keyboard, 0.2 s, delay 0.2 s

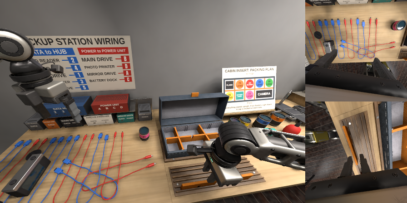R 199 418 152, 0 100 0, -6 0 100, 22. L -304 233 251, 0 100 0, 99 0 -15, 110. Base. Head 9 34. Camera 505, 0 57 82, 100 0 0

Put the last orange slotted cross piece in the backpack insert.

-
